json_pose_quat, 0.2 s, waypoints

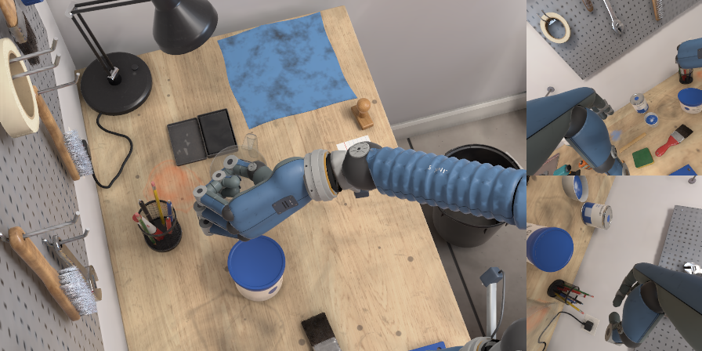R 965 -472 292, 58 -73 -36, 76 64 -7, 5, tips 30 53 176, 33 97 179, 10 70 119, -18 65 107. L 773 11 383, 0 0 -100, -100 0 0, 154, tips 26 17 196, 37 -167 199, 7 -168 200, -22 -169 194. Camera 977 220 1713, -7 -43 -90, -97 25 -4
{"right": {"position": [0.965, -0.472, 0.292], "rotation": [0.499, 0.330, 0.756, -0.265], "gripper": 0.005, "thumb": [0.030, 0.053, 0.176], "index": [0.033, 0.097, 0.179], "middle": [0.010, 0.070, 0.119], "ring": [-0.018, 0.065, 0.107]}, "left": {"position": [0.773, 0.011, 0.383], "rotation": [0.000, 0.707, -0.707, -0.001], "gripper": 0.154, "thumb": [0.026, 0.017, 0.196], "index": [0.037, -0.167, 0.199], "middle": [0.007, -0.168, 0.200], "ring": [-0.022, -0.169, 0.194]}}

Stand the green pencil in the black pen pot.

{"done": true}
